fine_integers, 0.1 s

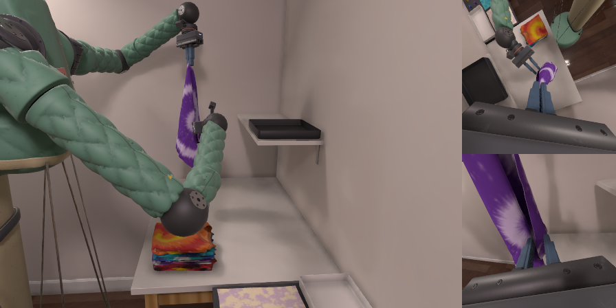R 578 365 1185, -19 95 -26, 98 20 0, 20. L 543 406 1457, 0 -27 -96, -71 68 -19, 2. Base. Camera 442 -1033 1472, 19 94 -27, 98 -19 2
57792,36482,118479,-12316,-15070,-9417,1983,54310,40563,145716,11561,-27773,3838,189,0,0,0

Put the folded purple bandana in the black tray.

58011,36898,118302,-12325,-15072,-9425,1983,54321,40560,145725,11563,-27771,3840,539,0,0,2
